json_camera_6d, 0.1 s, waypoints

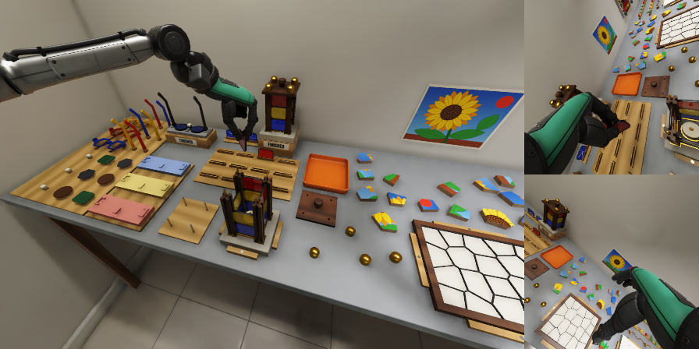R 411 -103 161, 2 73 68, 16 -68 72, 96, tips 15 -12 123, 21 106 124, 4 106 125, -13 107 122, -28 104 102. L -47 -95 493, 2 72 69, -89 33 -32, 0, tips 15 -39 124, 23 -53 126, 6 -54 125, -10 -41 58, -21 -40 53. Base. Head 9 33. Camera 462, -3 -73 -68
{"right": {"position": [0.411, -0.103, 0.161], "rotation": [-0.987, -0.090, 0.131, 0.157, -0.679, 0.718], "gripper": 0.096, "thumb": [0.015, -0.012, 0.123], "index": [0.021, 0.106, 0.124], "middle": [0.004, 0.106, 0.125], "ring": [-0.013, 0.107, 0.122], "little": [-0.028, 0.104, 0.102]}, "left": {"position": [-0.047, -0.095, 0.493], "rotation": [0.455, 0.608, -0.651, -0.890, 0.328, -0.316], "gripper": 0.000, "thumb": [0.015, -0.039, 0.124], "index": [0.023, -0.053, 0.126], "middle": [0.006, -0.054, 0.125], "ring": [-0.010, -0.041, 0.058], "little": [-0.021, -0.040, 0.053]}, "base": [0.000, 0.000, 0.000], "head": [0.151, 0.581]}

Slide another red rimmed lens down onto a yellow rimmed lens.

{"right": {"position": [0.410, -0.103, 0.162], "rotation": [-0.989, -0.082, 0.126, 0.148, -0.675, 0.723], "gripper": 0.096, "thumb": [0.015, -0.012, 0.123], "index": [0.021, 0.106, 0.124], "middle": [0.004, 0.106, 0.125], "ring": [-0.013, 0.107, 0.122], "little": [-0.028, 0.104, 0.102]}, "left": {"position": [-0.048, -0.071, 0.435], "rotation": [0.099, 0.679, -0.727, -0.995, 0.086, -0.055], "gripper": 0.000, "thumb": [0.016, -0.050, 0.120], "index": [0.022, -0.047, 0.123], "middle": [0.006, -0.050, 0.123], "ring": [-0.010, -0.040, 0.058], "little": [-0.021, -0.040, 0.053]}, "base": [0.001, 0.001, 0.000], "head": [0.151, 0.580]}
